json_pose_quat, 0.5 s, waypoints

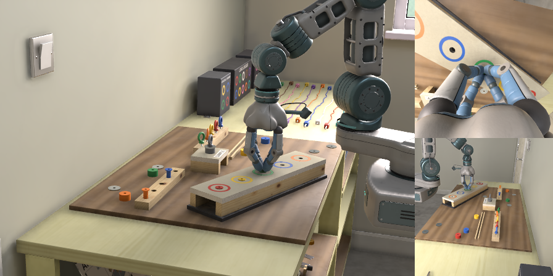R 429 69 92, 0 0 -100, 57 82 0, 5, tips 0 -11 159, 12 0 159, 0 13 158, -12 0 159. Base. Camera 112 1625 614, 27 -92 -28, -96 -29 3
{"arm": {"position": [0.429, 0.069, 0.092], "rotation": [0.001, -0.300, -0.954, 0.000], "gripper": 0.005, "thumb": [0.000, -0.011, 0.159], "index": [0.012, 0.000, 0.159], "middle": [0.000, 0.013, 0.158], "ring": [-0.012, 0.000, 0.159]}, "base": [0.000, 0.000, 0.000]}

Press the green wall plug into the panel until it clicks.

{"arm": {"position": [0.429, 0.069, 0.074], "gripper": 0.000, "thumb": [0.000, 0.012, 0.147], "index": [-0.019, 0.000, 0.140], "middle": [0.000, -0.016, 0.140], "ring": [0.020, 0.000, 0.140]}}
